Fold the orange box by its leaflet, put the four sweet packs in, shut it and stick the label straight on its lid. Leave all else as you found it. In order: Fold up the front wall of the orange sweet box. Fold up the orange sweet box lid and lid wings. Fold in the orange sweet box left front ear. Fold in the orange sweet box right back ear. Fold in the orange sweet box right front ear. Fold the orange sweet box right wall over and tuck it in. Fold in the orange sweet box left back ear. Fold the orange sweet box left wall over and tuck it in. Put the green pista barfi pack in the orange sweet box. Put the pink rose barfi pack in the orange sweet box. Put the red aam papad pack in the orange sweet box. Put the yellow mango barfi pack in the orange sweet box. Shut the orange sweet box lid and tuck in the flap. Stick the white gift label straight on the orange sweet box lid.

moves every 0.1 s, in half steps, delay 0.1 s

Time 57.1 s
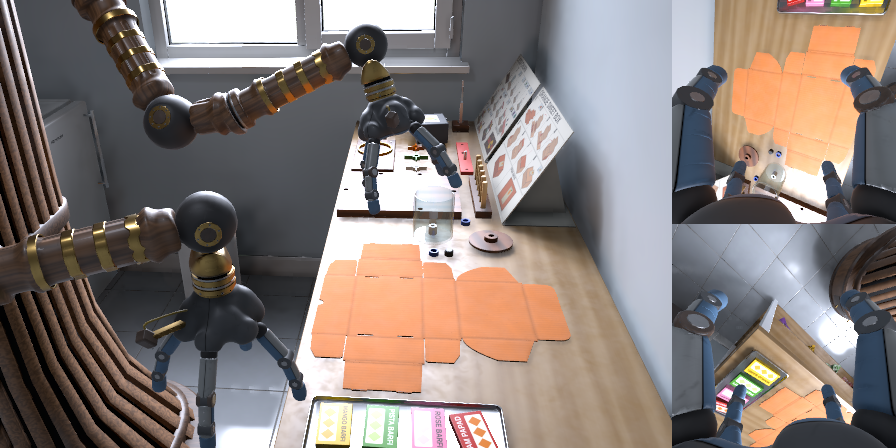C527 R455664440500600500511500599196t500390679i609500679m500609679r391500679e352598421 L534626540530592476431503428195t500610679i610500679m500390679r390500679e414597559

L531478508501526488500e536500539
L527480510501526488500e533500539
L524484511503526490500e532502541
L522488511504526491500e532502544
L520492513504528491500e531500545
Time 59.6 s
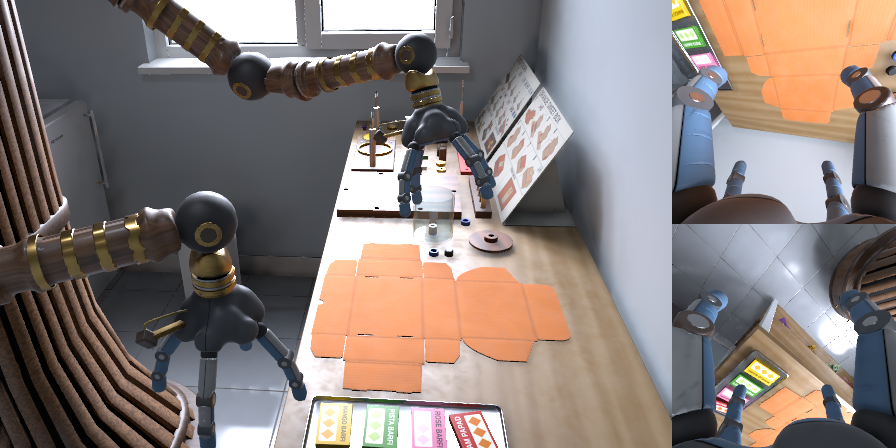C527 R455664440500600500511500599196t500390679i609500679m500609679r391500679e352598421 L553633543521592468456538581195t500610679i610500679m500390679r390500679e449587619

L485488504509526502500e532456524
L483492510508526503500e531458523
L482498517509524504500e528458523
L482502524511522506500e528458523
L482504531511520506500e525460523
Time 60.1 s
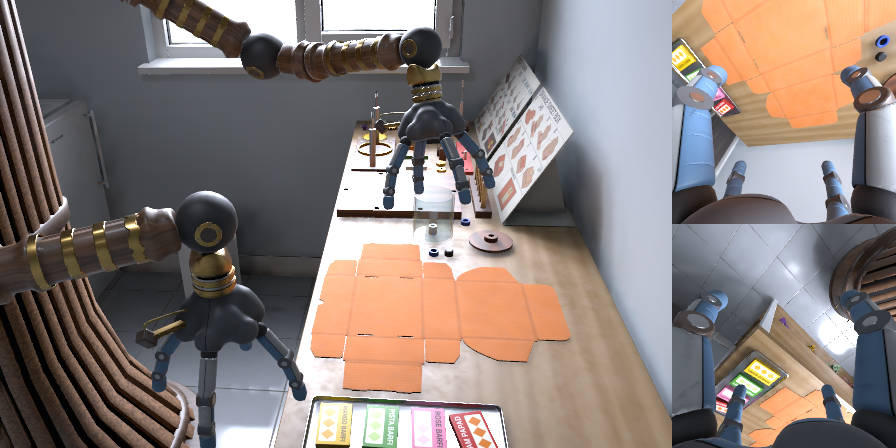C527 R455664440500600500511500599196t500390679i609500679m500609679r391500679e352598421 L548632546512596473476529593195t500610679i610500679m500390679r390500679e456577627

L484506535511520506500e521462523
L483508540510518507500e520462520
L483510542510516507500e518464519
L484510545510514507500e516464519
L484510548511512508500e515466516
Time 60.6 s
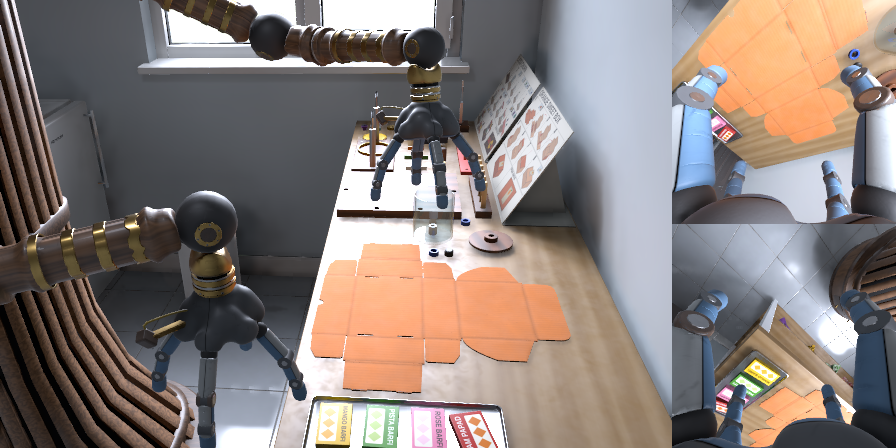C527 R455664440500600500511500599196t500390679i609500679m500609679r391500679e352598421 L544635556504598481490519598195t500610679i610500679m500390679r390500679e459570634

L484512548511512508500e514466515
L485512551508510509500e511470516
L486508552508508509500e508474513
L486510549508508509500e507476510
L487508548507508508500e509476512
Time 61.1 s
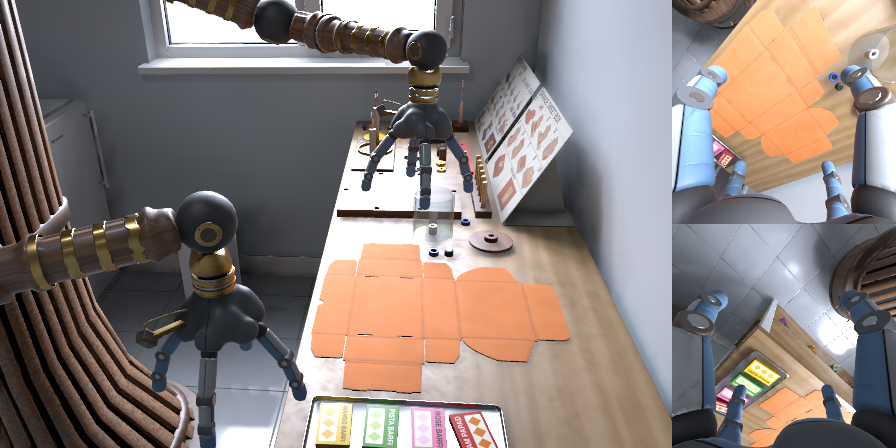C527 R455664440500600500511500599196t500390679i609500679m500609679r391500679e352598421 L540639571494599491499509600195t500610679i610500679m500390679r390500679e462561642

L487508545507506508500e506480509
L488506543506504505500e508478509
L489506539506504505500e505482506
L490504537505504506500e504488501
L491504533504502505500e504488501
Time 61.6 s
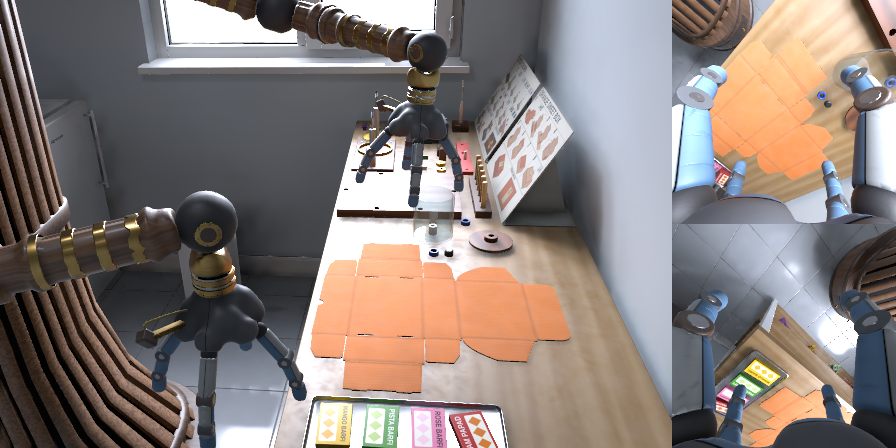C527 R455664440500600500511500599196t500390679i609500679m500609679r391500679e352598421 L537641581489599497503503600195t500610679i610500679m500390679r390500679e463557647

L493504530505502504500e504486501
L492502524e504490501
L493500520502502504500e502494497
L494500515e505494494
L496500509
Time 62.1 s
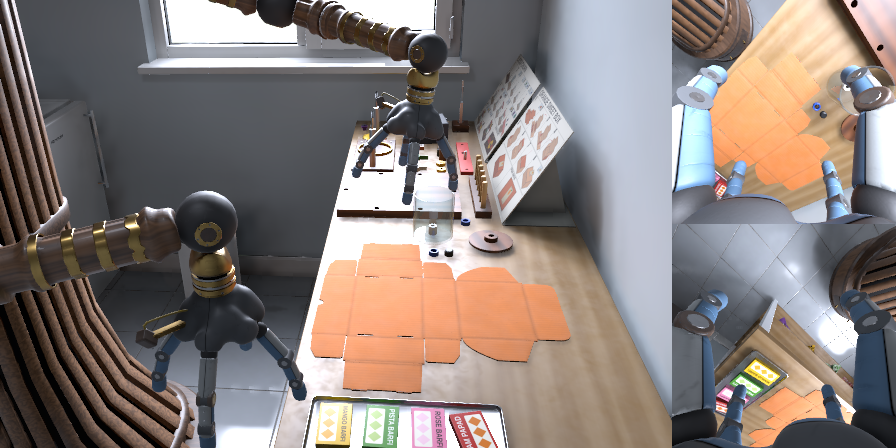C527 R455664440500600500511500599196t500390679i609500679m500609679r391500679e352598421 L536642588485599500505500600195t500610679i610500679m500390679r390500679e463554649

hold
hold
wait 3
L496498505
hold
hold
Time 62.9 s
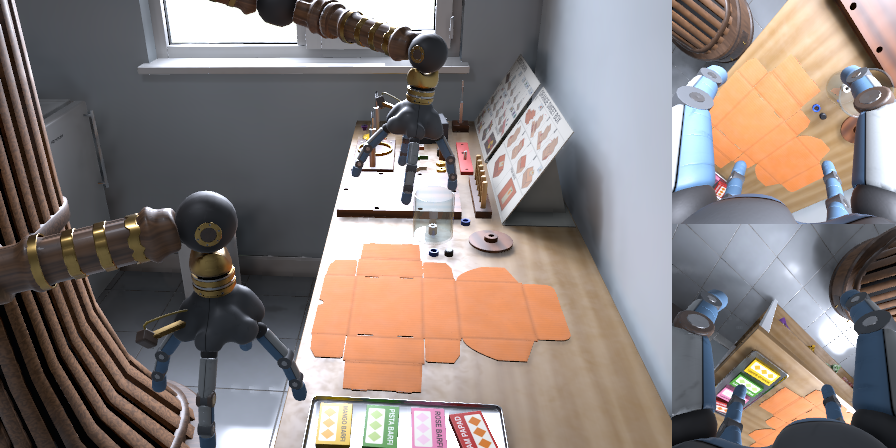C527 R455664440500600500511500599196t500390679i609500679m500609679r391500679e352598421 L535642589485599500505500600195t500610679i610500679m500390679r390500679e463553650

L496498502
hold
R499498504t500503500i498500500m500498500r502500500 Lt500497500i497500500m500503500r503500500
R512494514500504500500t500505501i493500502m500493502r507500502 Lt500495502i493500503m500507503r507500503
R528490523500508503500t500501500i498500500m500498500r502500500 Lt500498500i498500500m500502500r502500500
R534488528500508503500t500501500i499500500m500499500r501500500 Li499500500m500501500r501500500
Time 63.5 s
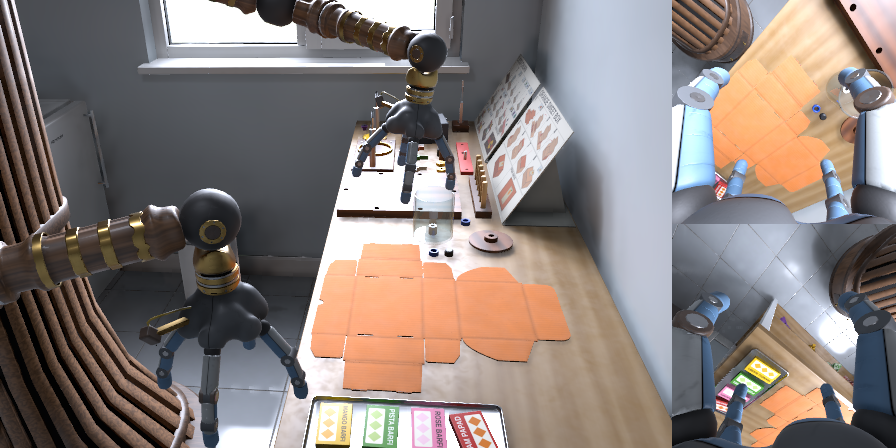C527 R458663442499600501514500599192t500394679i605500680m500605680r395500680e356599422 L535642589485599500505500600192t500606680i605500680m500395680r395500680e463554650

R533488527502510501500t500507502i490500503m500490503r510500503 Lt500494501i490500502m500510502r510500502
R531488525502510501500t500501499i500500499m500500499r500500499 Lt500499499i500500499m500500499r500500499
R531488525502508501500t500502499i499500499m500499499r501500499 Lt500497500i499500499m500501499r501500499
R531488525500508503500t500501499i501500498m500501498r499500498 Lt500498499i500500498m500500498r500500498
R531488525500510503500t500504500i498500499m500498499r502500499 Lt500496500
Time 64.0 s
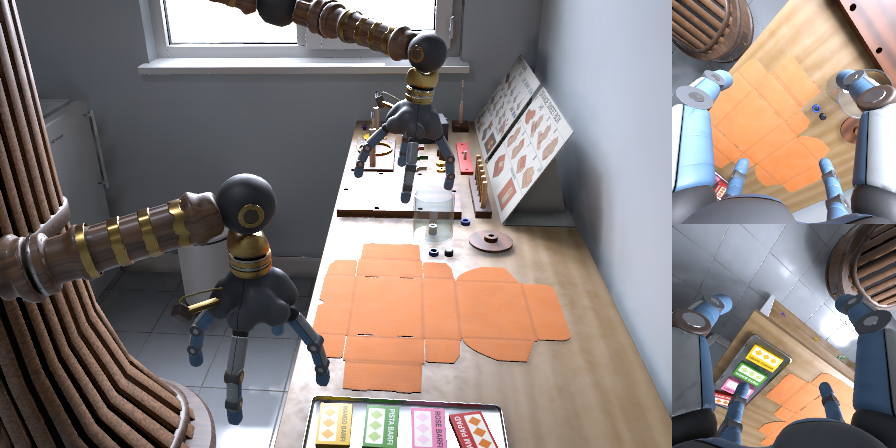C527 R467661448497600502522499598186t500397679i602500680m500602680r398500680e366599424 L535642589485599500505500600185t500603679i602500680m500398680r398500680e463554650

R534490525500510500500t500504499i497500499m500497499r503500499 Lt500496499i497500499m500503499r503500499
R532490524500510500500t500504500i496500500m500496500r504500500 Lt500496500i496500500m500504500r504500500
R531488525502508501500t500503500i496500500m500496500r504500500 Li495500500m500505500r505500500
R531488525502508501500t500505500i495500500m500495500r505500500 Lt500495500i495500500m500505500r505500500
R532488524502510501500t500502500 Lt500498500i495500500m500505500r505500500
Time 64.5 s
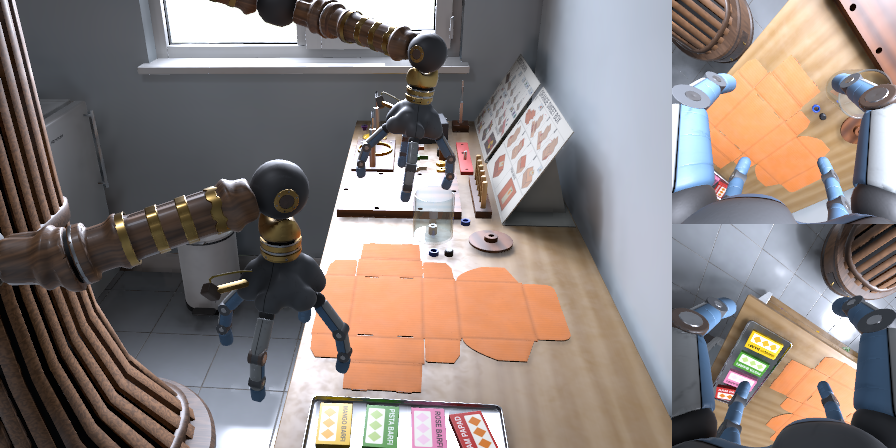C527 R476658455495600503531498595174t500403679i597500679m500597679r403500679e378598427 L535642589485599500505500600173t500597679i596500679m500404679r404500679e463554650

R532488524502510501500t500504500i495500500m500495500r505500500 Lt500496500i495500500m500505500r505500500
R531490525502508501500t500507500i495500500m500495500r505500500 Lt500496500i495500500m500505500r505500500
R531490525500508500500t500504500i495500500m500495500r505500500 Lt500495500i495500500m500505500r505500500
R531488525500510500500t500506500i495500500m500495500r505500500 Lt500493500i495500500m500505500r505500500
R531488525502510501500t500503500i495500500m500495500r505500500 Lt500496500i495500500m500505500r505500500
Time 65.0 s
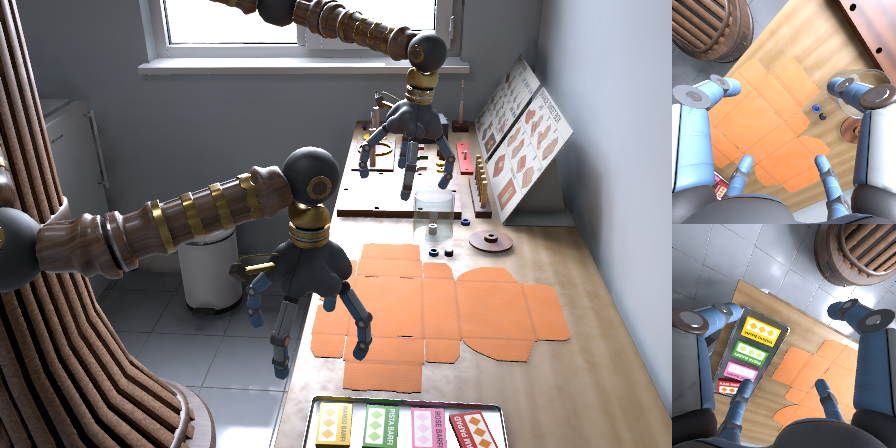C527 R486655462493600505539498592159t500411679i590500679m500589679r411500679e389596430 L535642589485599500505500600158t500589679i588500679m500411679r411500679e463554651

R532490524502508501500t500507500i495500500m500495500r505500500 Lt500497500i495500500m500505500r505500500
R532488524502508501500t500503500i495500500m500495500r505500500 Lt500497500i495500500m500505500r505500500
R531488525502510501500t500506500i495500500m500495500r505500500 Lt500496500i495500500m500505500r505500500
R529490524502510501500t500503500i495500500m500495500r505500500 Lt500495500i495500500m500505500r505500500
R532488524500508500500t500506500i495500500m500495500r505500500 Lt500498500i495500500m500505500r505500500
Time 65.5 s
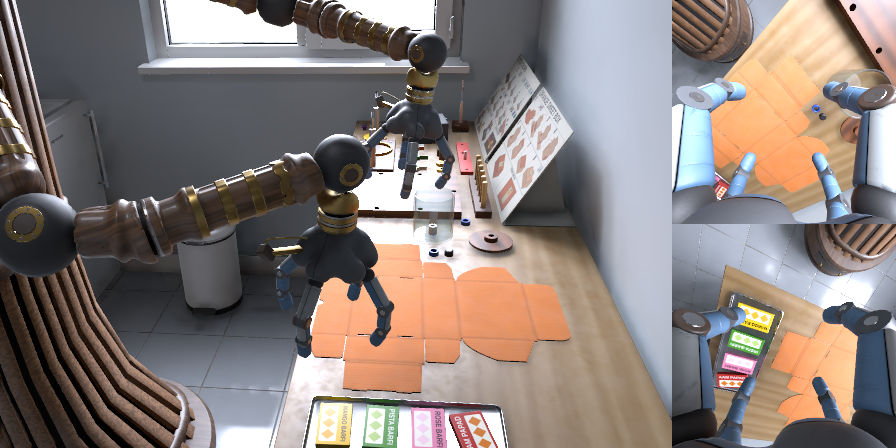C527 R495653468491599507548498588143t500419679i582500679m500582679r418500679e400593434 L535642589485599500505500600144t500583679i581500679m500419679r419500679e463554651

R532488524500508500500t500503500i495500500m500495500r505500500 Lt500496500i495500500m500505500r505500500
R532488524502510501500t500501500i495500500m500495500r505500500 Li495500500m500505500r505500500
R529488524502510501500t500503500i495500500m500495500r505500500 Lt500494500i495500500m500505500r505500500
R529488524502510501500t500507500i495500500m500495500r505500500e544476518 Lt500492500i495500500m500505500r505500500
R532490524502508501500t500505500i495500500m500495500r505500500e544474518 Lt500495500i490500500m500510500r510500500
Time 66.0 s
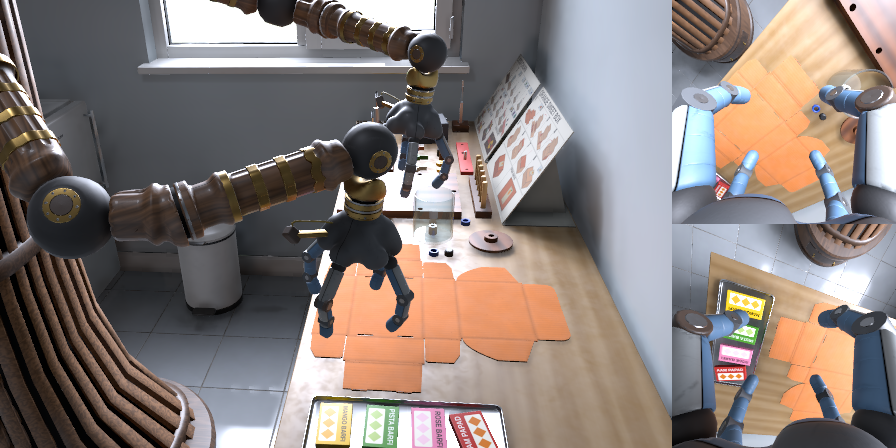C527 R505650476490599509556498583129t500426679i574500679m500574679r426500679e412588440 L535642589485599500505500600128t500574679i573500679m500427679r427500679e463553651

R533488522502508501500t500504500i495500500m500495500r505500500 Lt500499500i498500500m500502500r502500500
R529490524502510501500t500505500i495500500m500495500r505500500 Lt500496500i495500500m500505500r505500500
R529488524500510500500i495500500m500495500r505500500 Lt500498500i502500500m500498500r498500500
R532488524502510501500t500505500i495500500m500495500r505500500
R532488524502508501500t500505500i495500500m500495500r505500500
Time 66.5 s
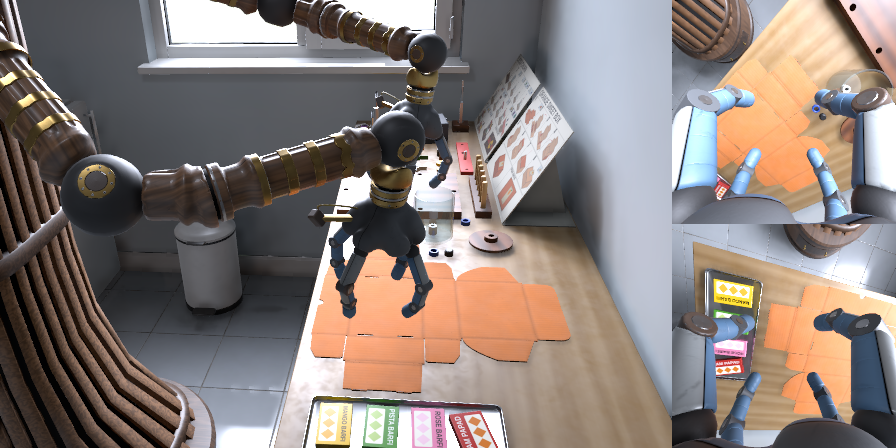C527 R515647482488599511564499577114t500433679i567500679m500567679r433500679e422583445 L535642589485599500505500600120t500570679i569500679m500431679r431500679e463553651

R532488524502508501500t500505500i495500500m500495500r505500500
R529488524502510501500t500505500i495500500m500495500r505500500
R529488524500510500500t500505500i495500500m500495500r505500500
R531488523500508500500t500505500i495500500m500495500r505500500
R531488523500510503500t500505500i495500500m500495500r505500500
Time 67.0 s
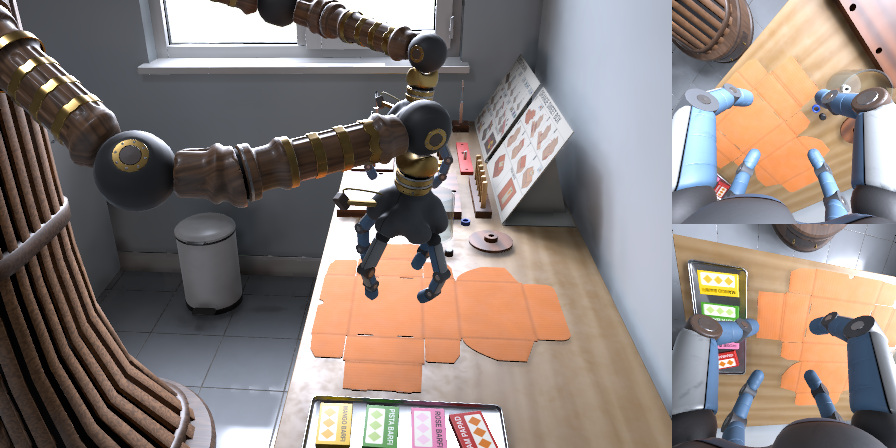C527 R523645488488598513570499572100t500440679i560500679m500560679r440500679e429579451 L535642589485599500505500600121t500570679i570500679m500430679r430500679e463553651

R531490525502510501500t500505500i495500500m500495500r505500500
R531488525502508501500t500503499i496500499m500495499r504500499
R531488523502508501500t500511497i485500496m500485496r515500496
R527488520500510500500t500503500i496500500m500496500r504500500
R515492514t500505499i493500499m500493499r507500499
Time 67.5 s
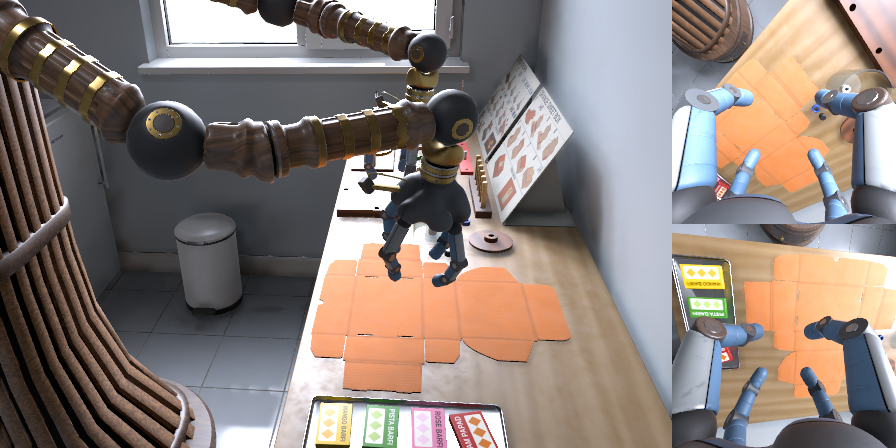C527 R534642495486598516576500565076t500451677i548500677m500547677r452500677e440570462 L535642589485599500505500600121t500570679i570500679m500430679r430500679e463553651

Rt500512497i483500495m500483495r517500495
Rt500498501i503500501m500503501r497500501
Ri508500503r492500503
hold
hold
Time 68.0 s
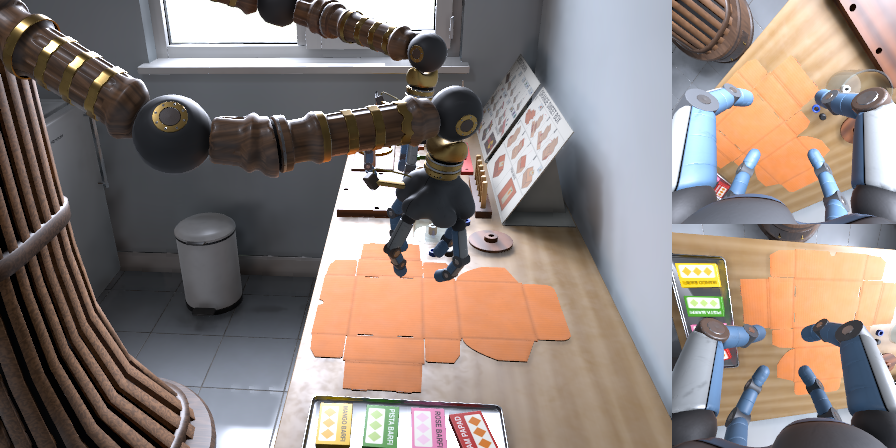C527 R534642496487598516577500564080t500450679i550500679m500549678r450500679e441570462 L535642589485599500505500600121t500570679i570500679m500430679r430500679e463553651

hold
R494498501
hold
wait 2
R497500500 L497502500
R497510500e511500508 L497512500e505514484
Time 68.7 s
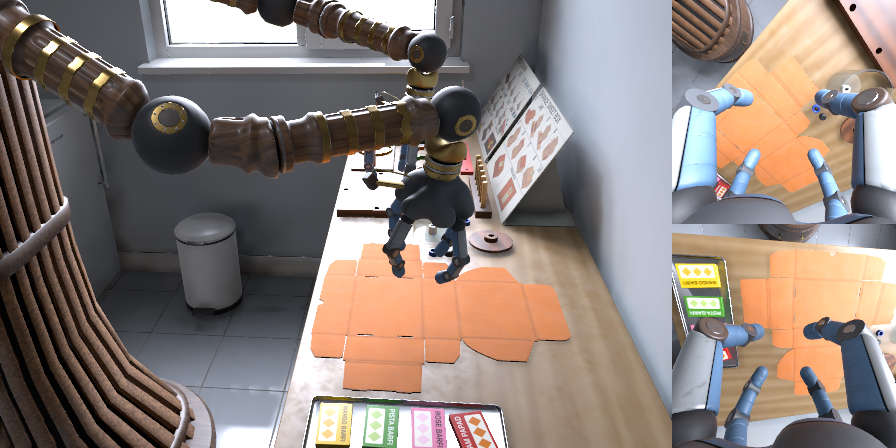C527 R534642496487598516577500564082t500449679i551500679m500551678r449500679e440570462 L535642589485599500505500600121t500570679i570500679m500430679r430500679e463554651

R496524499e510516507 L498524499e506528485
R497538498e510528510 L498538499e505538484
R498546499e509532514 L497544500e505542484
R497544500e509532514 L496544499e504544485
R496536499e508530509 L497536500e505540486
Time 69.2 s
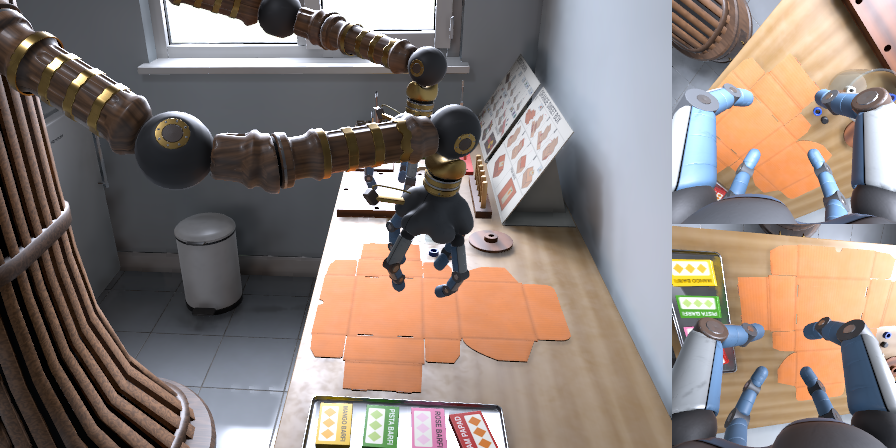C527 R534650496487598516577500564082t500449679i551500679m500551678r449500679e441577462 L535651589485599500505500600121t500570679i570500679m500430679r430500679e463561650

R496532499e508530509 L497532500e505538486
R496534499e509530512 L497534500e505538486
R496536499e509530512 L496536499e504538485
R497534500e509528512 L497534500e505536486
R497532500e509528512 L497532500e505536486
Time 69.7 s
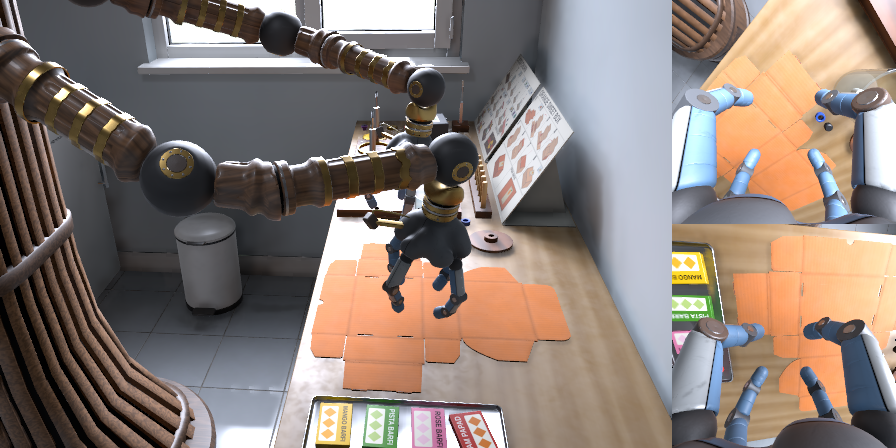C527 R534662495487598516577500564082t500449679i551500679m500551678r449500679e440589462 L535663589485599500505500600121t500570679i570500679m500430679r430500679e463574650

R497532500e510528510 L497532500e505536486
R497534500e510530510 L497534500e505538486
R497534500e509532512 L497534500e505540486
R496532499e508530509 L497530500e504538488
R496522499e508526506 L497522500e506532489
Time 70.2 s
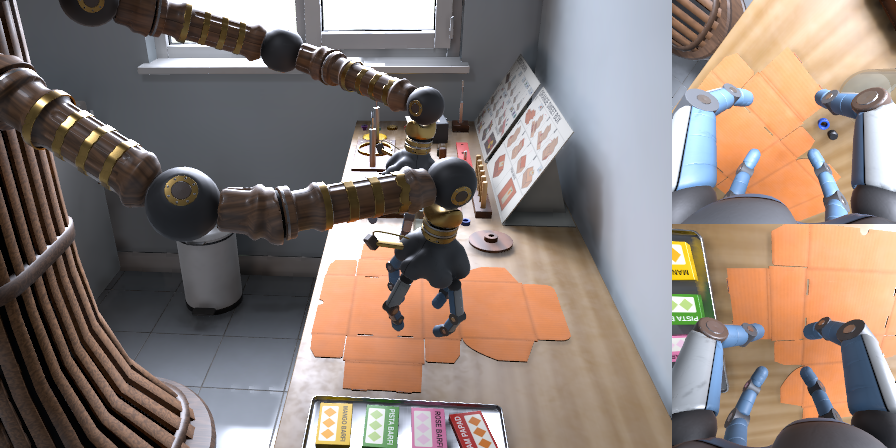C527 R534672496487598516577500564082t500449679i551500679m500551678r449500679e441600462 L535673589485599500505500600121t500570679i570500679m500430679r430500679e463584650

Re510510507 Le507518490
R497498500
hold
hold
hold
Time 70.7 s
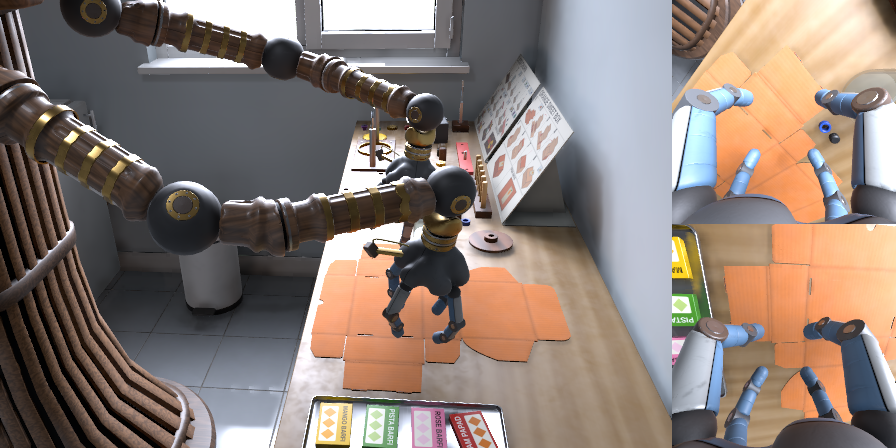C527 R534674496487598516577500564082t500449679i551500679m500551678r449500679e441602461 L535674589485599500505500600121t500570679i570500679m500430679r430500679e463586651

R495514504 L493512502503500500500
R491526506 L491524506
R491528506 L491526506
R494522505 L492520507
R495512504502500501500 L494510505
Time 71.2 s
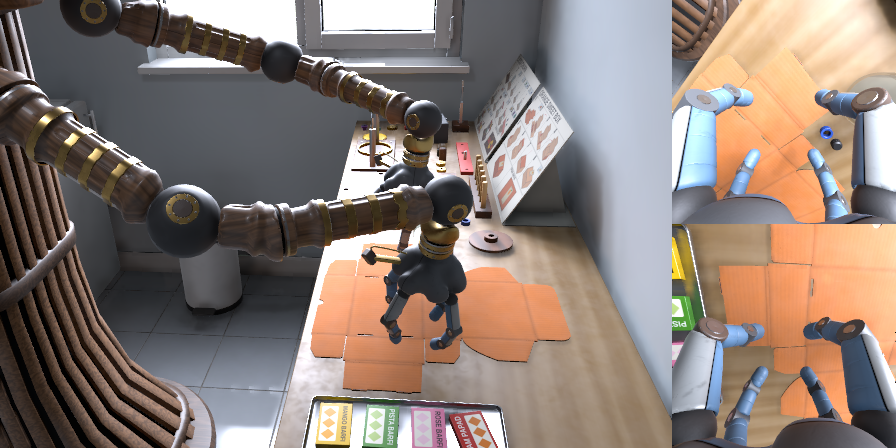C527 R533679497487598516577500564082t500449679i551500679m500551678r449500679e440604462 L534679590485599501505499600121t500570679i570500679m500430679r430500679e462588651

hold
hold
hold
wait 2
L498498499
L498498496
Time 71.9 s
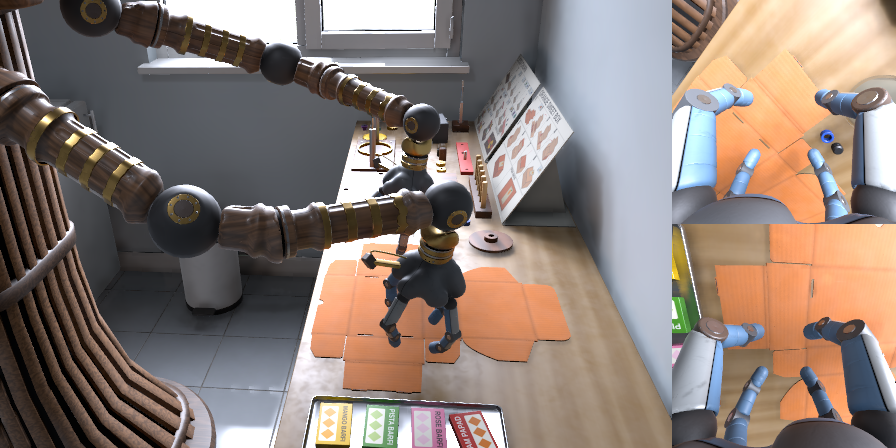C527 R533680497486598516577500564082t500449679i551500679m500551678r449500679e440604463 L534680591485599502505499600121t500570679i570500679m500430679r430500679e462589651

hold
hold
hold
R494520498 L496518499
R492540497 L492538497
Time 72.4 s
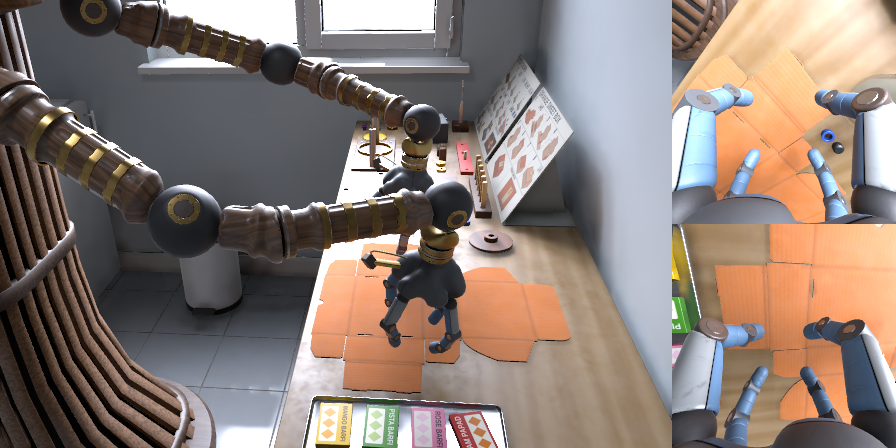C527 R533682497486598516577500564082t500449679i551500679m500551678r449500679e440605464 L534682590485599502505499600121t500570679i570500679m500430679r430500679e461590650

R494540498 L494542495
R498530499 L497532498
R496526499 L497526500
R496522499 L497524500e503506480
R497512500
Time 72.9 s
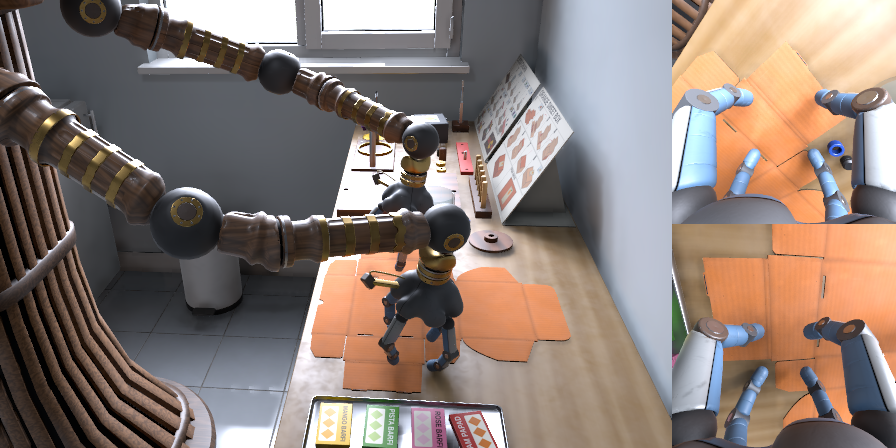C527 R532691497486598516577500564082t500449679i551500679m500551678r449500679e440607466 L533691590485599501505499600121t500570679i570500679m500430679r430500679e461594647

L497504500
R494504501 Lr498500501
R494504501500500500500r498500501
Rr497500501 Lr497499501
Lr496499501
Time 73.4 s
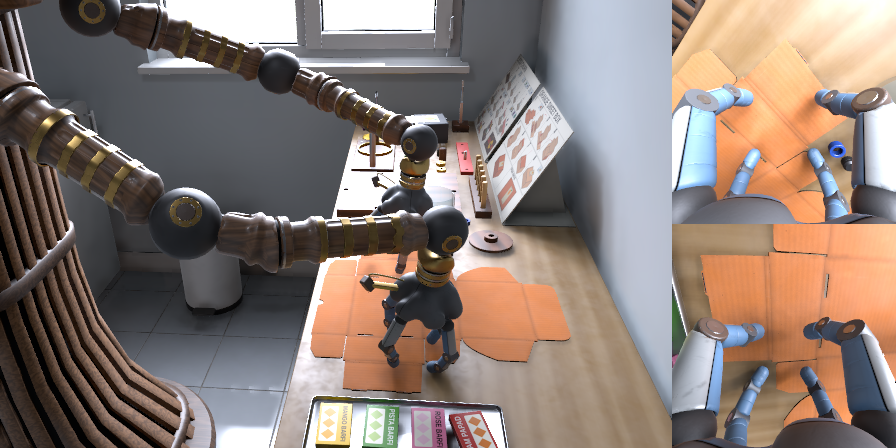C527 R532692496487598515577500564082t500449679i551500679m500551678r451500678e439607466 L533692590486599501505499600121t500570679i570500679m500430679r432500678e461594647

L494502501
R489502502r496500501 L490502500r495499501
R480500503r496500502 L484500501
R473502503r497500502 L474500501
R469502502 L468502503r499500501
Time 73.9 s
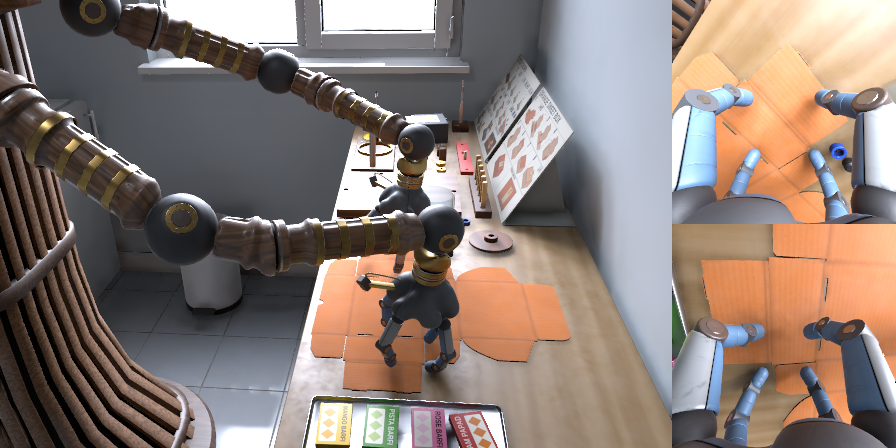C527 R530691497487598515577500564082t500449679i551500679m500551678r449502679e437610464 L531691590487599501505499600121t500570679i570500679m500430679r425500679e459594650

R459502505r498498501 L459502505499498504500r502500501
R452504504 L449502505r504500501
R449504505r499497501e469526477 L445502507r506500500e487508525
R448504506r499497501 L446502505r506500500
R448504503502498504500r499497501 L449502505r506501500
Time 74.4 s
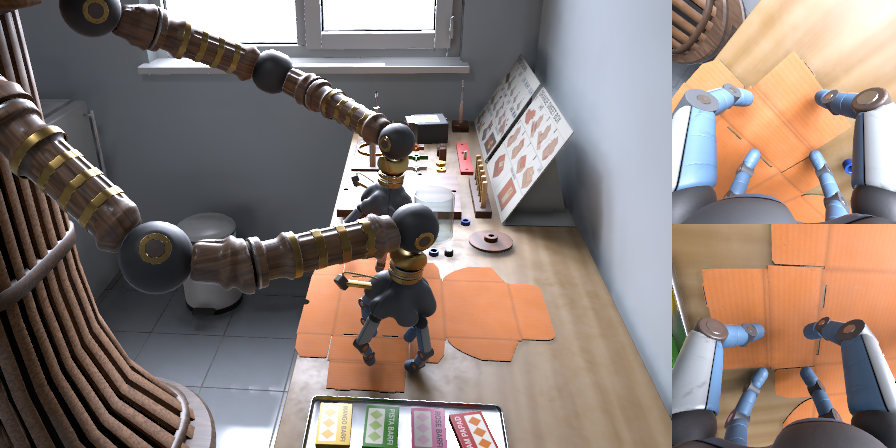C527 R519691498488598515577500564082t500449679i551500679m500551678r448501679e427618457 L519691591487599501504500600121t500570679i570500679m500430679r427499679e454597660

R449504505 L449502505r505501500
R449504505r500497500 L448502506r505501500
R448504506 L446502505
R448504506r500497500 L446500505e486506519
R449502505 L449500505500498503500r503500500
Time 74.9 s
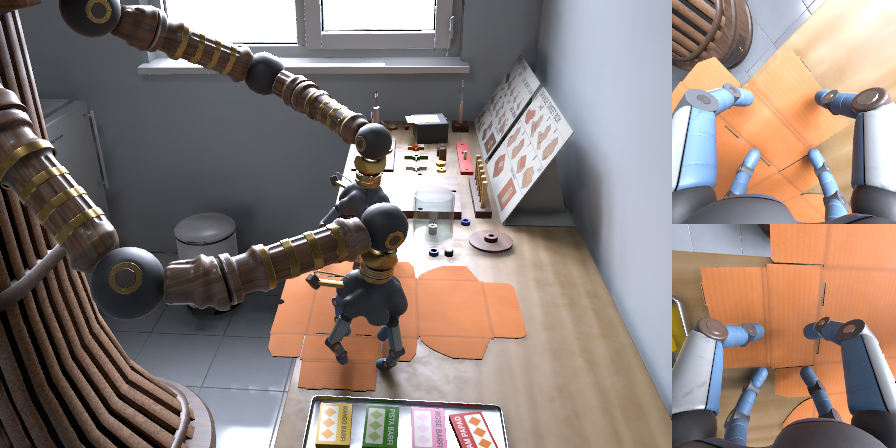C527 R507691499487598515576500565082t500449679i551500679m500551678r448500679e418625454 L507692592486599501504500600121t500570679i570500679m500430679r430500679e449600667

R449502505 L451500506
R452502504r500498501e472518491 L451500506r501500500
R460502503502498501500 L459500505
R469502502 L470500500r500499500
R482502501 L483500500r499500500
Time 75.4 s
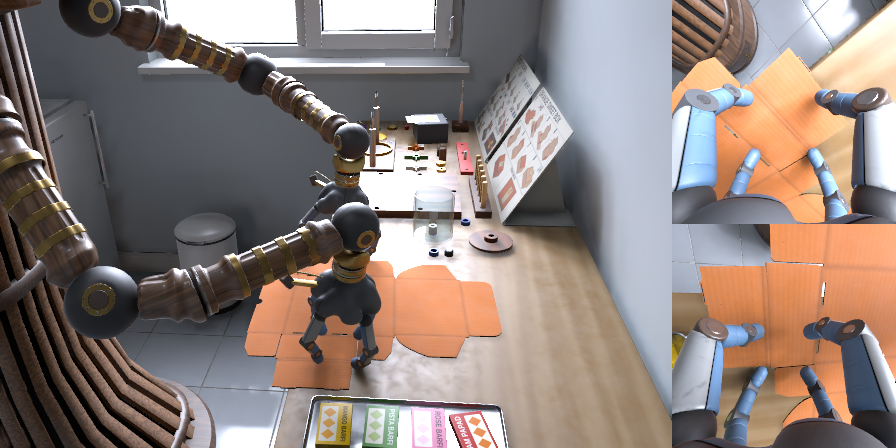C527 R495691500488598515576499566082t500449679i551500679m500551678r449499679e407632451 L494692593486599501503500600121t500570679i570500679m500430679r431500679e443602675

R493500502r500499500 L496496499
R502484504 L501478498502498501500
R507466510499500502500t500498500i503500500m500503500r497500500 L501458496500496497500t500497500i498500500m500502500r503500500
R507466538494500495500r497501500 L482458487497490490500t500495500i493500500m500507500r507500500e492492517
R504478568486502489500t500498500i503500500r497502500 L461472479495482484500t500498500i498500500m500502500r502500500e477506525
